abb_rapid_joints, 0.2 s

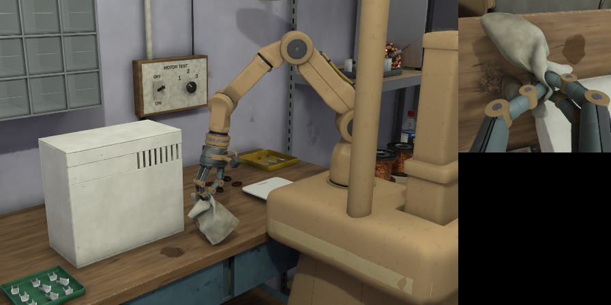R joints -46 32 104 2 42 -64, 280 273 122, 1 19 -98, 0 98 19, 0, tips 0 6 119, 10 15 120, -10 12 123. Torso joints 459. Camera -624 1014 578, 72 -64 -28, -67 -75 0
MoveAbsJ [-46.0,32.4,103.9,1.8,41.9,-64.5], vmax, fine, tool0;
g_MoveTo 0.0;
Set_thumb [0.0,5.6,119.0];
Set_index [9.7,14.7,120.5];
Set_middle [-9.7,12.2,123.3];
Set_torso [459.4];

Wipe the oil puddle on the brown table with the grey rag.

MoveAbsJ [-46.1,37.7,103.1,12.3,32.3,-69.5], vmax, fine, tool0;
Set_thumb [0.0,26.4,102.0];
Set_index [9.7,3.9,116.5];
Set_middle [-9.7,-14.7,110.1];
